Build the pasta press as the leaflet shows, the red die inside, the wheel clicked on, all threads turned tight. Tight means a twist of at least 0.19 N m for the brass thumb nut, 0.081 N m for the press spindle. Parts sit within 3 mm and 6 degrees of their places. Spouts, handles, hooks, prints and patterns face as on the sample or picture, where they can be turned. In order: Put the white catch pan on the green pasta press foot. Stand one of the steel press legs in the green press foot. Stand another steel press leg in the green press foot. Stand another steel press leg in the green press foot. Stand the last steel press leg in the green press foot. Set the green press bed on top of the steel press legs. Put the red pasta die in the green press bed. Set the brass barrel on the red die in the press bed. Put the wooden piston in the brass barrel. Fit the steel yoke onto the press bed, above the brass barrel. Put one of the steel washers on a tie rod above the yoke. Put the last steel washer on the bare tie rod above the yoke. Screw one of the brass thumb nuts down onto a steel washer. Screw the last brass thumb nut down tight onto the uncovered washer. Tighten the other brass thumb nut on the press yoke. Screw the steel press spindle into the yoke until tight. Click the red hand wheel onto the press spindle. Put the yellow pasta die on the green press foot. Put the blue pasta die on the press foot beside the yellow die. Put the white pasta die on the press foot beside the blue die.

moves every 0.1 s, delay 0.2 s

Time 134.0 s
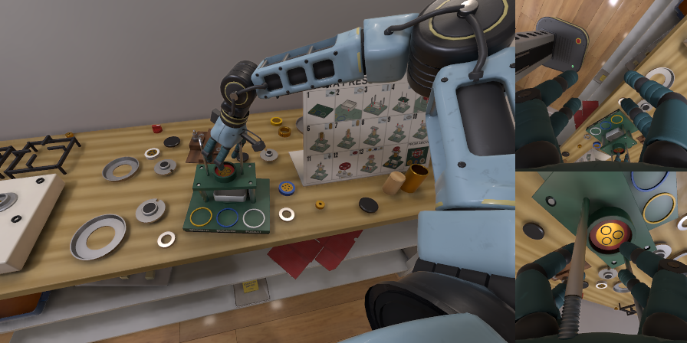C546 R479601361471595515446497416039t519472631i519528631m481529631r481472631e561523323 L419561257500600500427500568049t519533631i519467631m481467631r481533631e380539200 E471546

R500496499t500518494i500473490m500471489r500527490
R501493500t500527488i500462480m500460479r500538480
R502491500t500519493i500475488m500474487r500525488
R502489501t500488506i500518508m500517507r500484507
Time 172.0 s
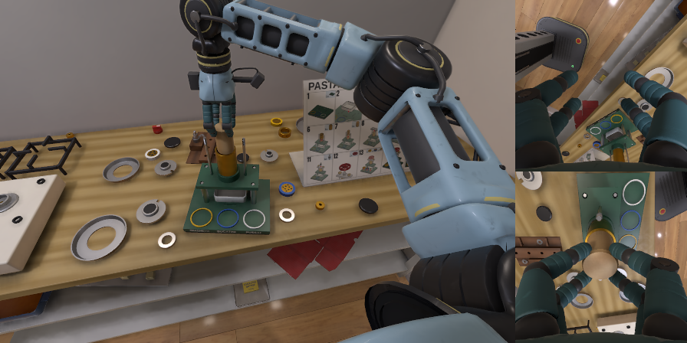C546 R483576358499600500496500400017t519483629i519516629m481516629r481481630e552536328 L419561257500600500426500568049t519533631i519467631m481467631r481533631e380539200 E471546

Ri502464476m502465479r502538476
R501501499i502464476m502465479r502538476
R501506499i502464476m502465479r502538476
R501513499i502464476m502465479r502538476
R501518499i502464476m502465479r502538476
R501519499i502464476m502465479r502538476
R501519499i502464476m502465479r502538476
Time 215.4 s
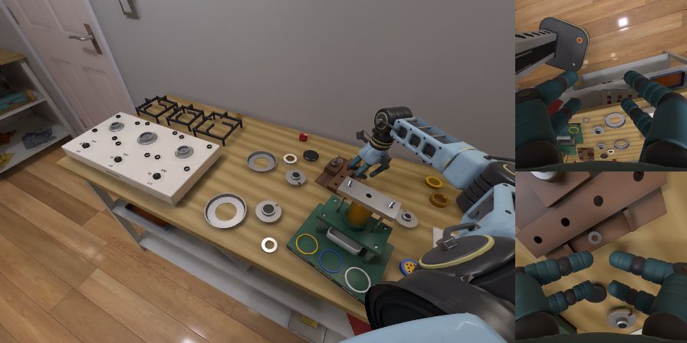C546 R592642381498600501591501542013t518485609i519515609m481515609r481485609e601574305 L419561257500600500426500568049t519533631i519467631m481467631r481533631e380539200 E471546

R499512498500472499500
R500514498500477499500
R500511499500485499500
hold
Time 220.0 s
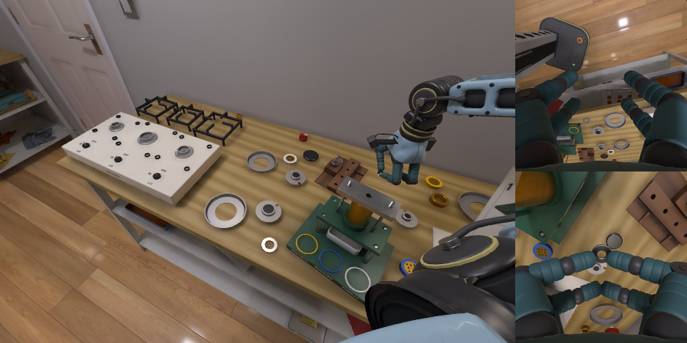C546 R585604345501600502496498600008t518488609i519513609m481506608r481494608e607518277 L419561257500600500427500568049t519533631i519467631m481467631r481533631e380539200 E471546

R493469451499479500500e515518448
R494484458499483501500e515524458
R495498467499488501500e511522471
R497505481499493500500e507515486
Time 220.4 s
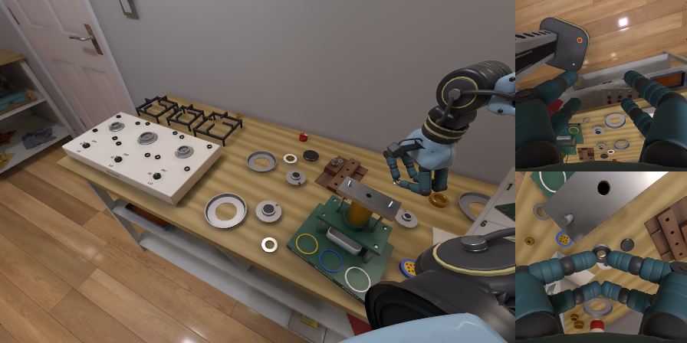C546 R582593328500600501472499596008t518488609i519513609m481506608r481494608e611520259 L419562258500600500427500568049t519533631i519467631m481467631r481533631e380539201 E471546

hold
R499501498499499500500
R500500499
hold
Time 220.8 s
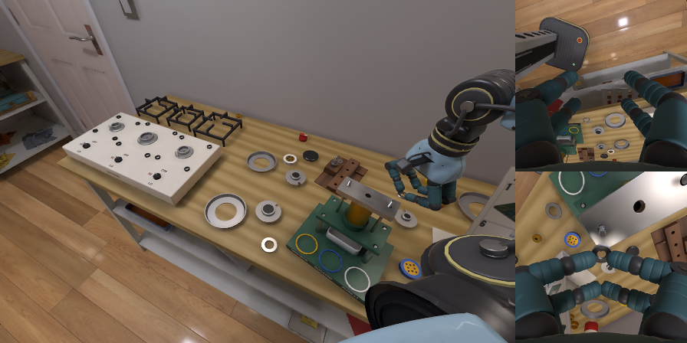C546 R581595324500600501466499594008t518488609i519513609m481506608r481494608e613524255 L419562258500600500426500568049t519533631i519467631m481467631r481533631e380539200 E471546

R499500498
R493502497e503507502
R488505495e506513504
R489507495e505512504
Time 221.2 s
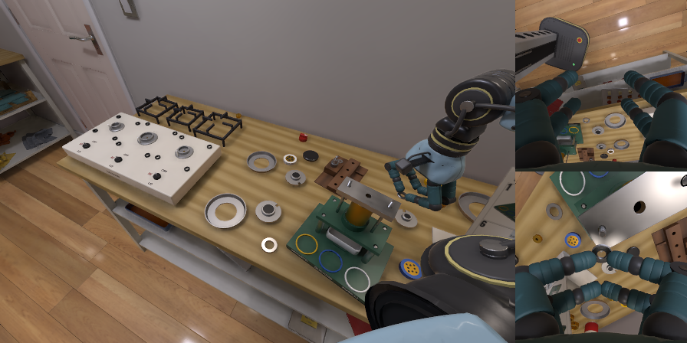C546 R581595323500600500466500594008t518488609i519513609m481506608r481494608e613525256 L419562258500600500426500568049t519533631i519467631m481467631r481533631e380539201 E471546

R494507497
R498507498
R500506499
R500504499
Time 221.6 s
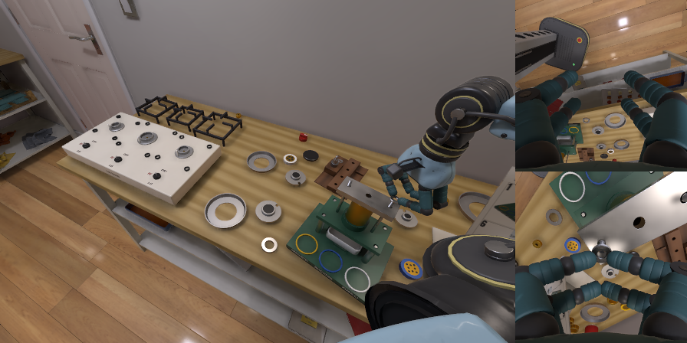C546 R578597323500600500466500594008t518488609i519513609m481506608r481494608e614528257 L419561258500600500426500568049t519533631i519467631m481467631r481533631e380539200 E471546

R500502499
hold
hold
hold
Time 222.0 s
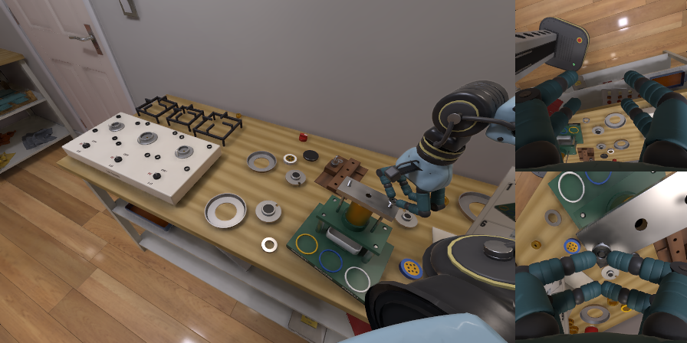C546 R578599323500600500466500594008t518488609i519513609m481506608r481494608e614528257 L419561258500600500427500568049t519533631i519467631m481467631r481533631e380539200 E471546

R500505499
R500509499
R500511499
R500509499t500502499m500498499
Rt500501499i500499499m500499499r500501499
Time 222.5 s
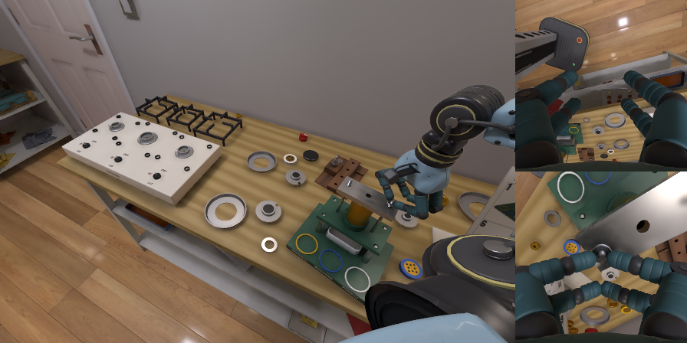C546 R578601323500600500466500594008t518488609i519513609m481506608r481494608e614528258 L419561258500600500427500568049t519533631i519467631m481467631r481533631e380539201 E471546

Rt500499500i500501500m500501500r500499500
Rt500497500i500504500m500503500r500497500
Rt500496500i500504500m500504500r500496500
Rt500498500i500501500m500507500r500493500
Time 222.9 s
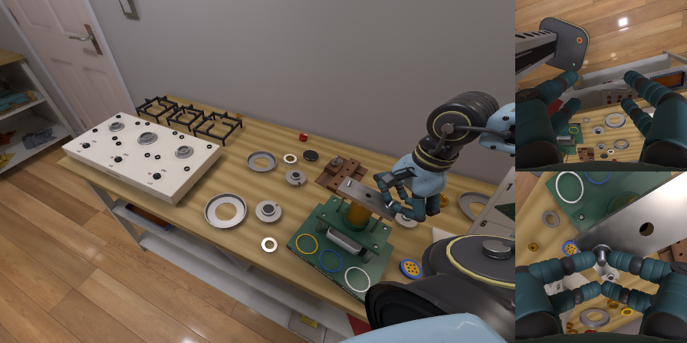C546 R578603323500600500466500594010t518487609i519514609m481508609r481492609e614528258 L419561258500600500426500568049t519533631i519467631m481467631r481533631e380539201 E471546

hold
hold
hold
hold
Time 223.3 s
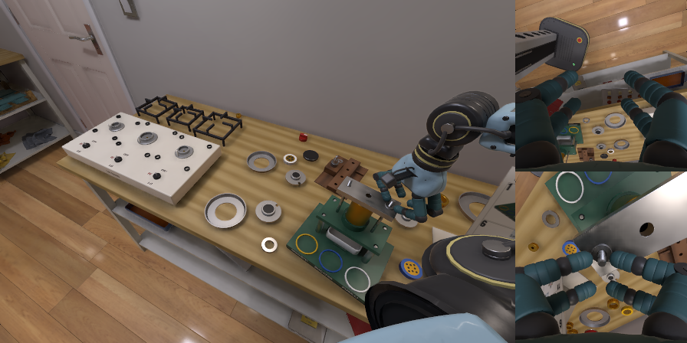C546 R578602323500600500466500594014t518485609i519515609m481514609r481486609e614528258 L419561258500600500426500568049t519533631i519467631m481467631r481533631e380539201 E471546

R500485499
R500473499e502505493
R500474499e503508494
Re502506497
R501495499
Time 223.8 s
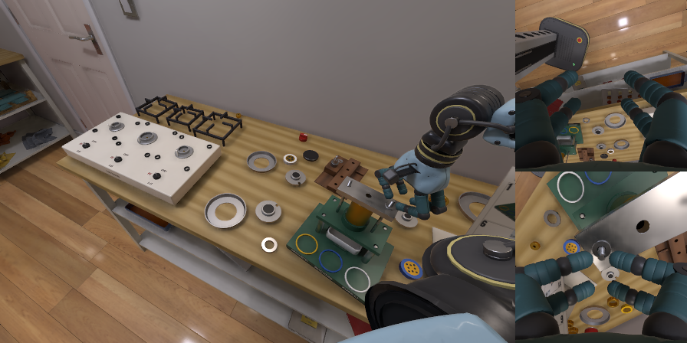C546 R578597323500600500466500594014t518485609i519515609m481514609r481485609e615529256 L419561258500600500427500568049t519533631i519467631m481467631r481533631e380539200 E471546

hold
hold
hold
hold
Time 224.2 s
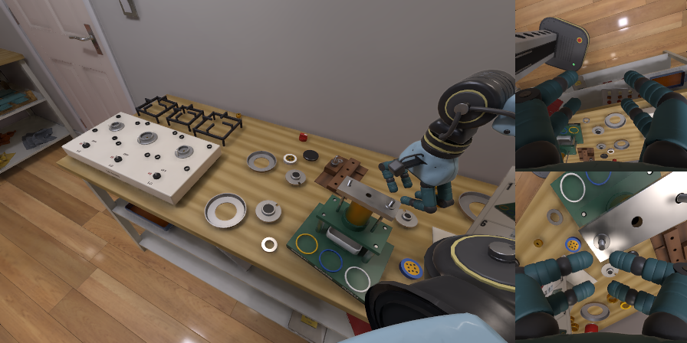C546 R578595323500600500466500594014t518485609i519515609m481514609r481485609e615529256 L419561258500600500426500568049t519533631i519467631m481467631r481533631e380539201 E471546

Rt500498503i500502503m500502503r500498503
Rt500488514i500512514m500513514r500488514
Rt500471521i500531522m500531522r500469522
Rt500460518i500543519m500543519r500457519
Rt500463507i500538509m500538509r500462509
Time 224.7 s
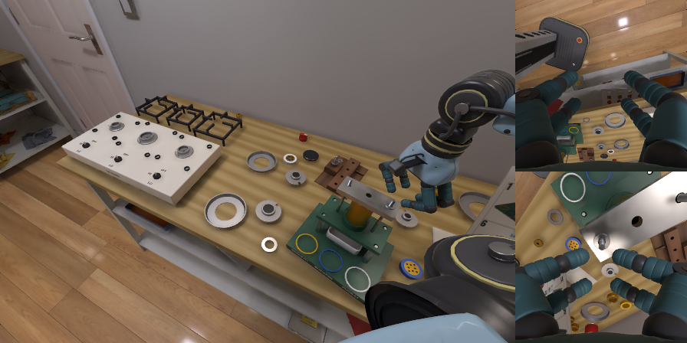C546 R578595323500600500466500594039t519472624i519527622m481527622r481473622e615529256 L419561258500600500427500568049t519533631i519467631m481467631r481533631e380539201 E471546

Rt500478501i500524501
Rt500490499m500512499r500488499
hold
hold
